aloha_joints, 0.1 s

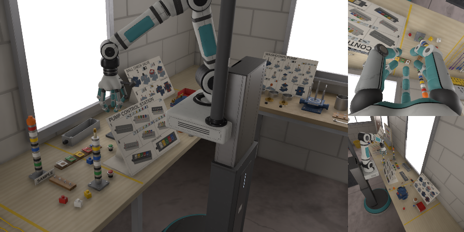R joints -43 8 118 0 54 -9, 381 301 1132, -1 0 -100, 61 79 -1, 41, tips 0 -29 147, 27 -9 146, 17 23 147, -16 23 146, -27 -9 147. Torso joints 778. Base. Camera -506 1332 1744, 44 -79 -43, -86 -51 4
[-0.748, 0.140, 2.055, 0.004, 0.950, -0.164, 0.26, 0.000, -0.029, 0.147, 0.027, -0.009, 0.146, 0.017, 0.023, 0.147, -0.016, 0.023, 0.146, -0.027, -0.009, 0.147, 0.778, 0.000, 0.000, 0.000]

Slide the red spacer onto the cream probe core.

[-0.660, 0.034, 2.167, -0.002, 0.942, -0.205, 0.26, 0.000, -0.029, 0.147, 0.027, -0.009, 0.146, 0.017, 0.023, 0.147, -0.016, 0.023, 0.146, -0.027, -0.009, 0.147, 0.778, 0.000, 0.000, 0.000]
